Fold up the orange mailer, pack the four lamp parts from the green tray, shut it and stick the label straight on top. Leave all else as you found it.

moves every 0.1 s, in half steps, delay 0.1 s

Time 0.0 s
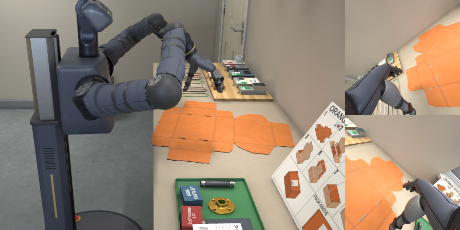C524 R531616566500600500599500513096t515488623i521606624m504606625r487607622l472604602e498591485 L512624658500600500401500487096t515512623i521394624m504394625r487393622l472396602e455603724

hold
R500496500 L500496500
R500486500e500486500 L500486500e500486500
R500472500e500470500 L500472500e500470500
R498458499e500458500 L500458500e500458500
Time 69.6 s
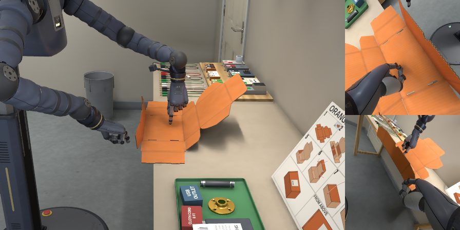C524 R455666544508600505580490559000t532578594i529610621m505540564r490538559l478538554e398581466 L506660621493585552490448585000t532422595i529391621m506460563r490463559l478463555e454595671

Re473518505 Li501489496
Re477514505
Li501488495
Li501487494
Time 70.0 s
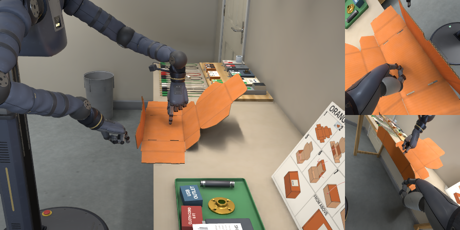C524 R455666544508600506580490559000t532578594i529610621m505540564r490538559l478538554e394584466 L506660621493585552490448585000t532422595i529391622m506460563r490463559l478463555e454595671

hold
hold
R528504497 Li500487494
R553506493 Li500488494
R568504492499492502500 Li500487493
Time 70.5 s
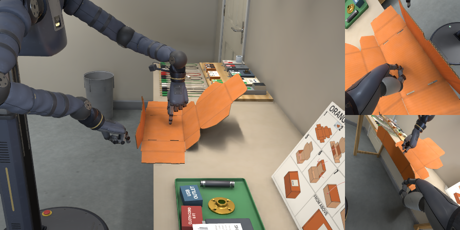C524 R457666544508600505580490559000t532578594i529610621m505540564r490538559l478538554e394585467 L506660622494585552490448585000t532422595i529390622m506460563r490463559l478463555e454595671

R574498494496484505500
R576490501493476508500 L500516500i501487493
R575486509492470510500
R571482520490466511500
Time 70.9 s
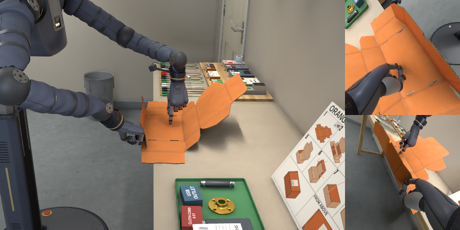C524 R471665543504600503574495567000t532578594i529609621m505540564r490538559l478538554e408583469 L506660621494585552490448585000t532422595i529391622m506460563r490463559l478463555e454595671

R567482534489466509500
R555482544489466509500
R542484550489464509500i499502500 Li500487494
R528484554487464508500
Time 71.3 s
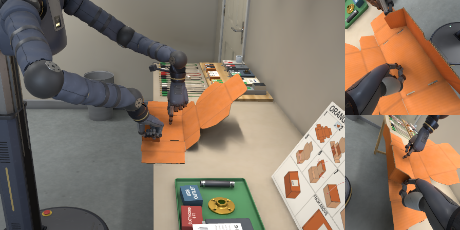C524 R485661551497600494551507586000t532578594i529608622m505540564r490538559l478538554e431581478 L506660621493585552490448585000t532422595i529391621m506460563r490463559l478463555e454595671

R515486556487466506500i500503499
R501488553487466506500
R491490550485466506500 Li500488495
R483494545486466504500
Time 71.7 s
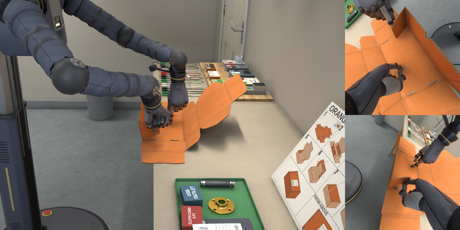C524 R487658562495598482526518595000t532578594i528610622m505540564r490538559l478538554e442582488 L506660621493585552490448585000t532422595i529391621m506460563r490463559l478463555e454595671

R479500537487468502500i501502499 Li499488495
R483502524491478501500 Li499487494
R492502510495490502500
R500500500
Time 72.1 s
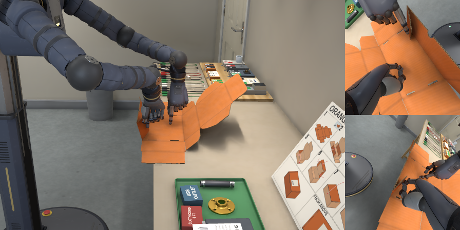C524 R483657568498597474508526596000t532578594i528611621m505540564r490538559l478538554e446582493 L506660621493585552490448585000t532422595i529391621m506460563r490463559l478463555e454595671

R509494492500504500500i501500500
R520480477502516501500
R530464462502526501500i501499500
R529454453496526501500 Li500487494
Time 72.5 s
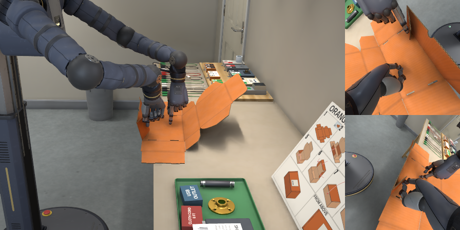C524 R484655567497596473512527596000t532578594i529611621m505540564r490538559l478538554e446581492 L506660621493585552490448585000t532422595i529391621m506460563r490463559l478463555e454595671

R524450455490522503500i500499500
R519448470486514504500
R519446488484508505500e523464506
R518446502484504505500 Li500486494
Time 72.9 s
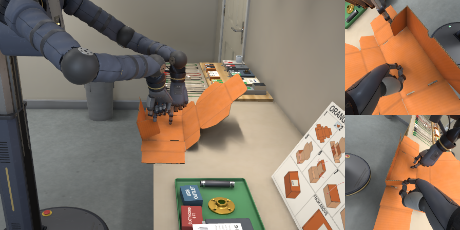C524 R489644558491595469527533591000t532578594i529610621m505540564r490538559l478538554e445575487 L506660621493585552490448585000t532422595i529391621m506460563r490463559l478463555e454595671

R516450510485502506500
R510470508
R506490502
Li500486493
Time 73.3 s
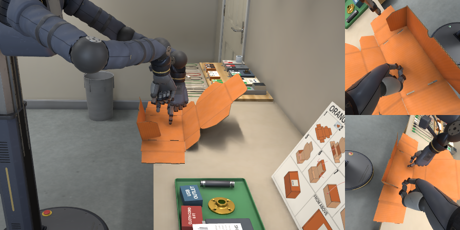C524 R491634559488591460527542587000t532578594i529610621m505540564r490538559l478538554e451569491 L506660622493585552490448585000t532422595i529390622m506460563r490463559l478463555e454595671

hold
hold
hold
R504504499 Li500485493
hold
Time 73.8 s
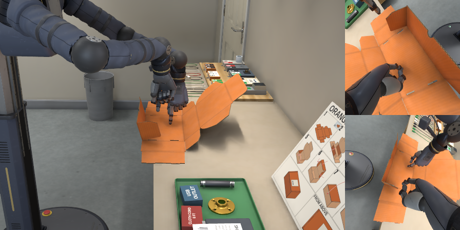C524 R491633559488591460527542587000t532578594i529610621m505540564r490538559l478538554e451569491 L506660622493585552490448585000t532422595i529390622m506460563r490463559l478463555e454595671

Li500485492
Li500485492
hold
hold
L501508498504500501500
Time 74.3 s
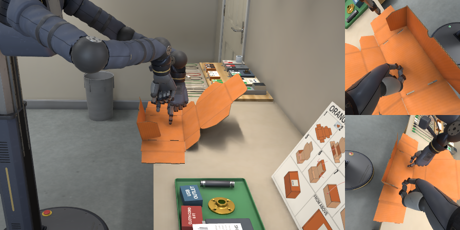C524 R491634559488591460527542587000t532578594i529610621m505540564r490538559l478538554e451569491 L506660622493585552490448585000t532422595i529390622m506460563r490463559l478463555e454595671

R504504499 L500496500500500500500
R507508511497498501500 L499476502i500488493
R507512530495498502500 L497454508502498501500i500503502
R511522561490496503500 L490448524497488503500i500510505e498482537
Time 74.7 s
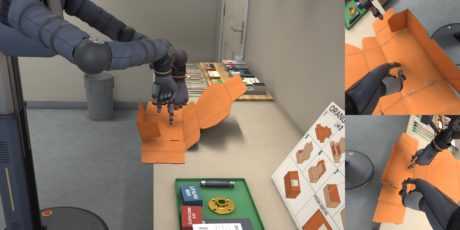C524 R492635560487590459526543586000t532578594i529610621m505540564r490538559l478538554e451569492 L506657622493586551490448585000t532422595i529375614m506460563r490463559l478463555e454595672

R516534584486494504500 L481454544490476505500i500511506e486488561
R518538589484494503500 L480462563485470506500i500508503
R516540575487496502500 L481470574485468507500i500506502
R510546550493496502500 L488480578485466507500
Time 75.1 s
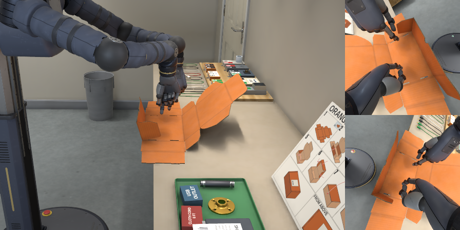C524 R496642577486585450522552582000t532578594i529610621m505540564r490538559l478538554e461573510 L502647632482589542477455586000t532422595i529388620m506460563r490463559l478463555e451593684

R504554527498498499500 L494490578485466507500
R502562507 L501498578485468507500
R501564498 L504502582483468507500
R501552498500500500500e495518513 L506504582483466507500
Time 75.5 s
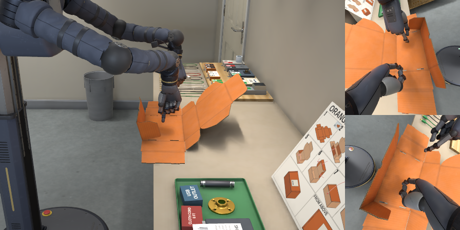C524 R497654582486584448521554581000t532578594i529610621m505540564r490538559l478538554e462579521 L500645648469592525458463583000t532422595i529390621m506460563r490463559l478463555e442592698

R501536498 L506504580485466507500
R501522498 L510510569485468507500
R499518497i500499501 L519518555485468507500
R498516493i500502500 L534530537485468506500
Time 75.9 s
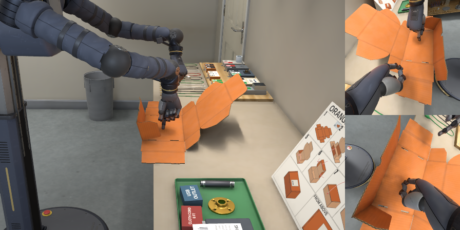C524 R497660582487585449521553582000t532578594i529606622m505540564r490538559l478538554e461582523 L502647665460592501438471573000t532422595i529390621m506460563r490463559l478463555e434592706

Ri500504499 L547540524485468506500
L555548519485468507500
L556548515485468507500
Ri500505499 L551544511485470506500
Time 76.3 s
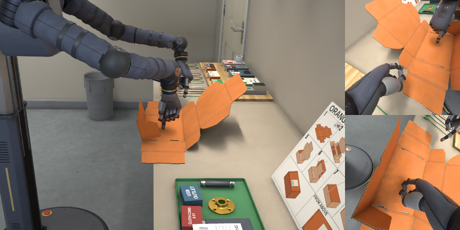C524 R497660582487586450521552583000t532578594i529606622m505540564r490538559l478538554e461582522 L511655669457589483424475561000t532422595i529390621m506460563r490463559l478463555e437594701

L544536509488474504500
Ri500507498 L526522505
L510508501500496500500
hold
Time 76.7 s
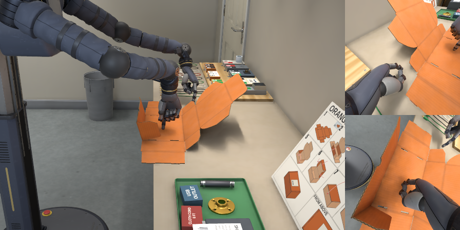C524 R497660582487586450521551583000t532578594i529606623m505540564r490538559l478538554e461582522 L518661670458586470417477550000t532422595i529390621m506460563r490463559l478463555e444594692

Ri500507497 L502502501
Ri500508497
L503504497
Ri500510496 L503512480
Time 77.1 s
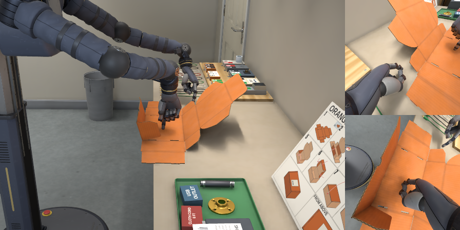C524 R497660582487586450521552583000t532578594i528607623m505540564r490538559l478538554e461582522 L518661670458586471417477550000t532422595i529390621m506460563r490463559l478463555e444594692

L503522461
L502518452
Ri501511495 L500504456
L490488467501500498500
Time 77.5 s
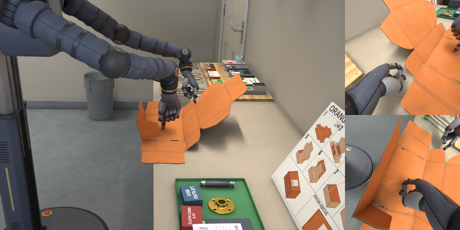C524 R497660582487586450521552583000t532578594i529608622m505540564r490538559l478538554e461582522 L518664660458586471417477550000t532422595i529390621m506460563r490463559l478463555e444597690

Ri501511495 L479478480503502497500
Ri500510496 L465470492503504497500e459500551
L453470495506506496500
L445480494508508494500
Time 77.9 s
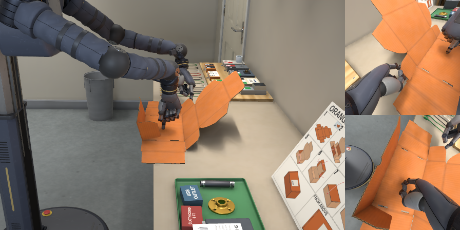C524 R497660582487586450521552583000t532578594i529608622m505540564r490538559l478538554e461582522 L512659658460588474417478551000t532422595i528390621m506460563r490463559l478463555e438598697

L443490493510510491500
Ri500511496 L449500489513514486500
L457504483517520481500i501501501
Ri500512496 L467502474520522479500
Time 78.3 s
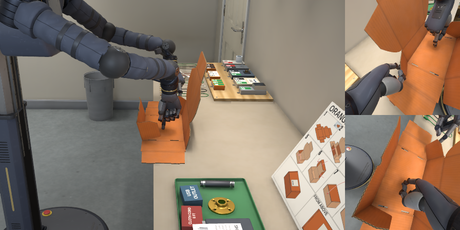C524 R497660582487586450521552583000t532578594i528608622m505540564r490538559l478538554e461582522 L500657656469594488421481558000t532422595i528389621m506460563r490463559l478463555e425597708

Ri501513495 L478498467518522479500i501502501
L493494466516520478500
Ri501514493 L507490467513516479500
L525486464507514479500
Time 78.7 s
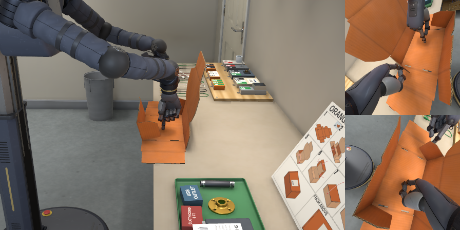C524 R497660581487586450521552583000t532578594i529608623m505540564r490538559l478538554e461582521 L497655649485599504427486566000t532422595i528391622m506460563r490463559l478463555e423598709

L536484462503512480500
L540492463497508484500
Ri500514492 L535502461491502489500i501498499
Ri500514492 L526516456489492490500
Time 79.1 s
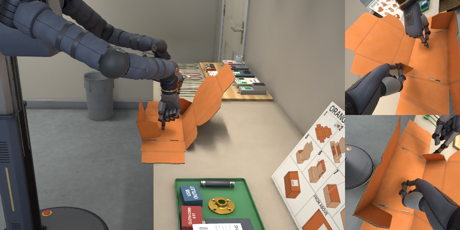C524 R497660581487586450521552583000t532578594i529609623m505540564r490538559l478538554e461582521 L504653642496600504429494571000t532422595i529392622m506460563r490463559l478463555e426599706

Ri500514491 L518526449487484487500
Ri500514491 L518540453487484487500i501497499
Ri501515490 L526544462489486488500
L522536478494490492500
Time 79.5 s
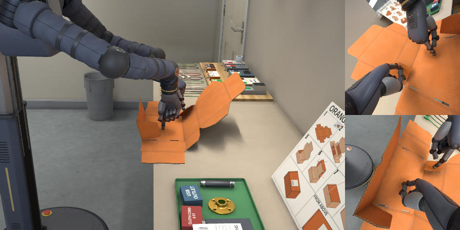C524 R497660581487585450521552583000t532578594i528609623m505540564r490538559l478538554e461582521 L508659631505600495423507563000t532422595i529390621m506460563r490463559l478463555e426606699

Ri501514490 L516522491497494497500
Ri501513491 L509508499
Ri500513493 L503496503
L495476513500504500500
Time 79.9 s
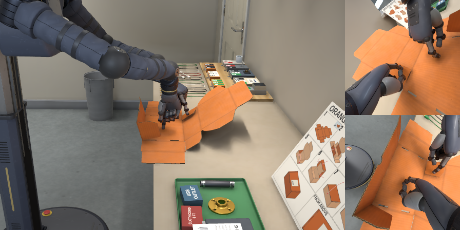C524 R497661581487585449521552583000t532578594i529610617m505540564r490538559l478538554e461582522 L511662629508599493421510560000t532422595i530389621m506460563r490463559l478463555e425609695

Ri500512496 L493458527499508502500i499500500
L500452544501520504500
Ri500512497 L508456556500532506500
L518460557499536508500i500501500
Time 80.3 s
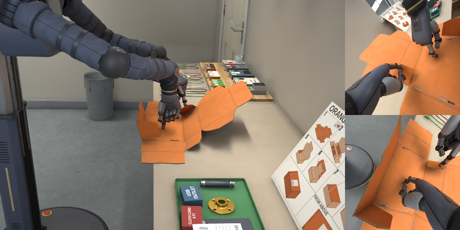C524 R497660581487585449521552583000t532578594i528610618m505540564r490538559l478538554e461582522 L510653637505600493430509571000t532422595i529389621m506460563r490463559l478463555e427601703

Ri501512497 L526458553499536510500
Ri501512496 L534458543499536510500
Ri501514494 L540460531499536508500
Ri501513495 L532466511500534506500
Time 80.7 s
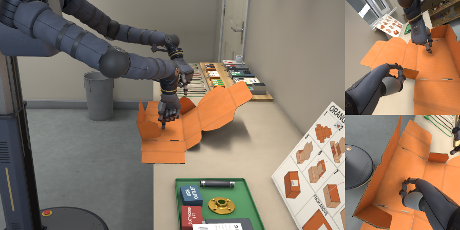C524 R497660581487585449521552583000t532578594i529609620m505540564r490538559l478538554e461582522 L515644646498600492448506585000t532422595i529390621m506460563r490463559l478463555e433595705

L516472495500530506500
L500478477499532508500
Ri500513495 L491480463499536508500
Ri500512495 L488482456501536509500
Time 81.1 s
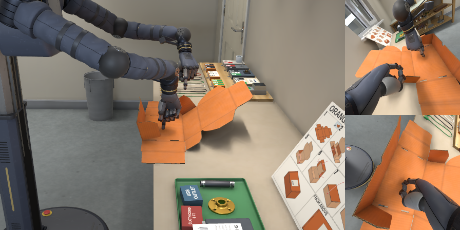C524 R497660581487585450521552583000t532578594i529609621m505540564r490538559l478538554e461582521 L516638644491599493470504595000t532422595i529390621m506460563r490463559l478463555e442591699

Ri501513494 L487484453501536509500
L488486456499534508500
L491486463500528506500
L496492480501516504500
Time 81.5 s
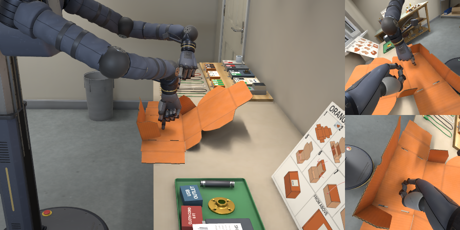C524 R497660581487586450521552583000t532578594i529609622m505540564r490538559l478538554e461582521 L512633633483599497498503600000t532422595i529390621m506460563r490463559l478463555e452588688

hold
Ri500514494
hold
Ri500514493
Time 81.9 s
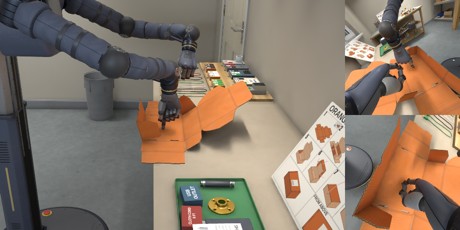C524 R497660581487586450521552583000t532578594i529609622m505540564r490538559l478538554e461582521 L512633632483598497500503600000t532422595i529390621m506460563r490463559l478463555e452587687

Ri500511494
Ri500511494 L506504502
Ri500514493 L506506502
hold
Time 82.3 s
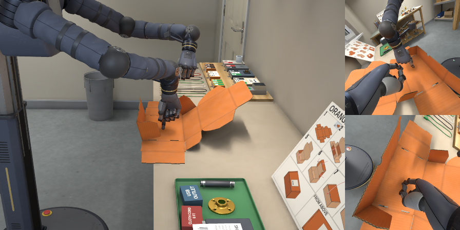C524 R497660582487586450521552583000t532578594i529608622m505540564r490538559l478538554e461582521 L512633632482598497500503600000t532422595i529390621m506460563r490463559l478463555e452587687

hold
Ri501515493 L504502501
hold
Lt500502502i499500500m500500501
Lt499515515i497501501m500502513r500502504l500500501
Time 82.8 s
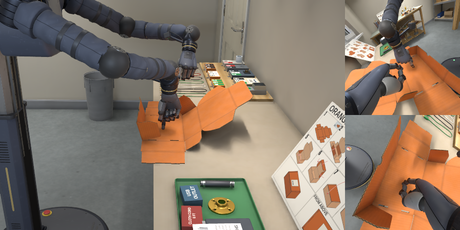C524 R497660581487586450521552583000t532578594i529609621m505540564r490538559l478538554e461582521 L512633632482598497500503600000t532422595i529390621m506460563r490463559l478463555e452587687

Lt494547531i495503503m499490541r500504524l502505511
Lt488573528i494504503m499459557r497474556l500494540
Ri501515493 Lt487566514i495503502m498436545r497437557l496460552
Lt488546499m499446520r498436534l493434535
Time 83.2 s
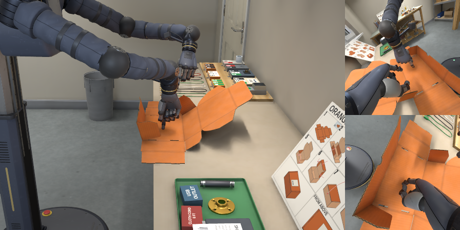C524 R497660581487586450521552583000t532578594i529609621m505540564r490538559l478538554e461582521 L512633632483598497500503600028t527464625i524392623m505450606r490465588l478468571e452587687

Lt493523495r500459507l496446509
Lm500489499r500483498l497474495
Lr500490498l499488495
L504514501498502499500t500493501i500505501m500503499r500501499l499513503
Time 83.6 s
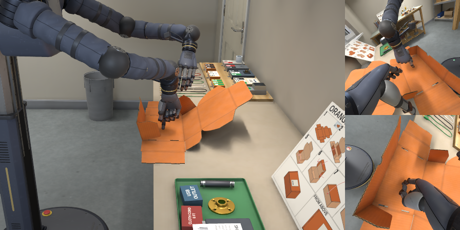C524 R497660581487585450521552583000t532578594i529610621m505540564r490538559l478538554e461582521 L512633632483598497500503600096t515511623i521395625m504395626r488398623l473403606e452587687

L505532504496502501500t500491501r500503499l500513504
L506544506496502501500t500492501r500505500l500498500
L506548506496504501500t500495500m500505500r500505500l500496500
L505544504496504501500t500495500m500506500r500505500l500506501
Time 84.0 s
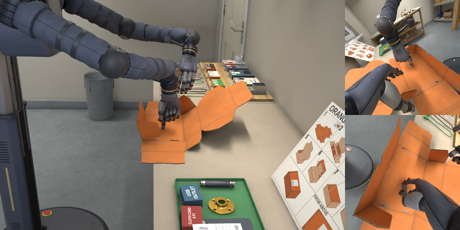C524 R497660581487585450521552583000t532578594i529610621m505540564r490538559l478538554e461582521 L513639633483598495502505600087t515503624i521404627m504399625r488400621l472410608e452589686

L503538503t500495500i500494498m500506500r500505500l501505502
Ri500515493 L501532503t500495500i500492498m500506500r500505500l500504501
L500528500t500495500i500492498m500505500r500505500l500505500
L500526500t500495500m500505500r500505500l500505500
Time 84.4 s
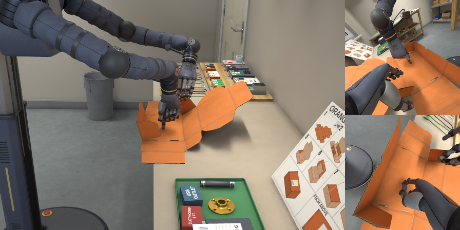C524 R497660581487586450521552583000t532578594i529610621m505540564r490538559l478538554e461582521 L513647633482598494503507600078t515497624i521402627m504406625r488406622l472411609e452591683

L500528500t500496500m500505500r500505500l500503500
L500528500t500496500m500505500r500505500l500504500
L500528500t500496500m500505500r500505500
L500526500t500496500m500505500r500505500l500504500
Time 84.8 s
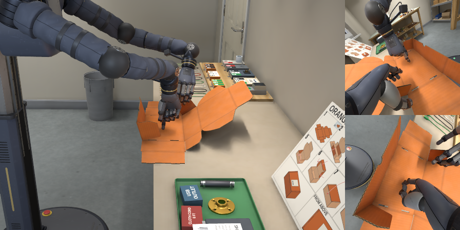C524 R497660581487586450521552583000t532578594i529610621m505540564r490538559l478538554e461582521 L512653633482598494503507600072t515491624i521396625m504413625r488413622l472419610e451594681

L500524500t500496500m500505500r500505500l500504500
L500518500t500496500m500505500r500505500l500504500
Lm500505500r500505500l500504500
Lt500497500m500505500r500505500l500504500
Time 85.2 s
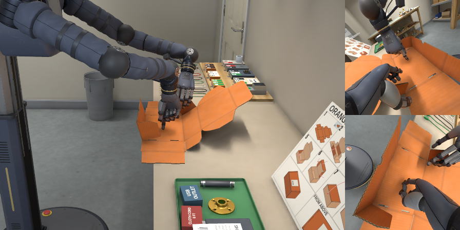C524 R497660581487586450521552583000t532578594i529610621m505540564r490538559l478538554e461582521 L511657633482598494503507600064t515486624i521396625m504419625r488420622l472424610e451595680

Lt500497500m500505500r500505500l500504500
Lt500497500m500505500r500505500l500505500
Lt500497500m500505500r500505500l500505500
Lt500497500m500505500r500505500l500505500
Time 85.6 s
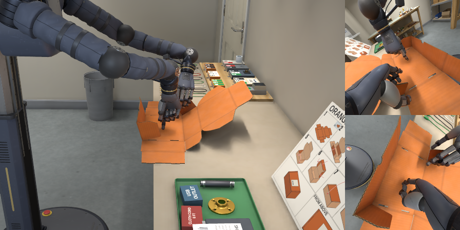C524 R497660581487586450521552583000t532578594i529610621m505540564r490538559l478538554e461582521 L511657633483598494503507600058t515484624i521396625m504425625r488425622l472429610e451595680

Lt500497500m500505500r500505500l500506500
Ri501516493 Lt500497500m500505500r500505500l501506500
Lt500496500m500505500r500505500l501506500
Ri501517491 Lm500505500r500505500l500506500
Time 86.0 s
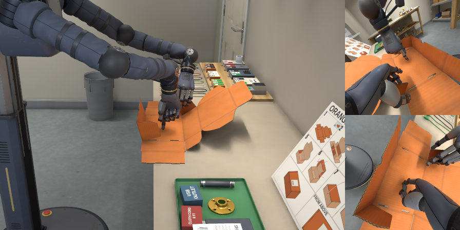C524 R497660581487586450521552583000t532578594i529610622m505540564r490538559l478538554e461582521 L511657633483598494503507600051t515480624i521396625m504432625r488432622l472437610e451595680

Ri501516491 L504504501t500496500m500505500r500505500l500506500
Lt500496500m500505500r500505500l500506500
Ri500508495 Lt499496500m500505500r500505500l500506500
Ri500511493 Lt499496500m500505500r500505500
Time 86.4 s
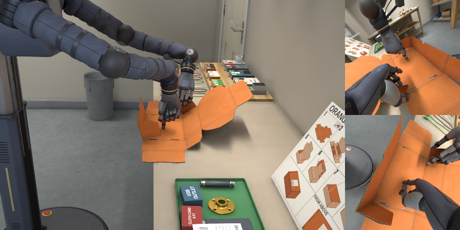C524 R497660581487586450521552583000t532578594i529614621m505540564r490538559l478538554e461582521 L511657633483598494503507600043t516475625i521396625m504438625r488439622l472444610e451595680

Lt500496500m500505500r500505500
Ri501511492 Lt500495500m500505500r500505500
Ri501510493 Lt500495500m500505500r500505500
Ri501509493 Lt500496500m500505500r500505500
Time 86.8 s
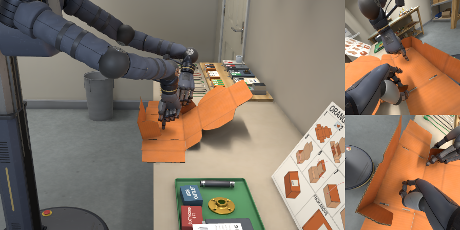C524 R497660581487586450521552583000t532578594i529613621m505540564r490538559l478538554e461582521 L511657633483598494503507600036t515471625i521396625m504444625r488444622l472447610e451595680

Lt500495500m500504500
Ri501509492 Lt500495500
Ri501509493 Lt500495500
Ri501507495 Lt500498499i500501500r499495500l500496500
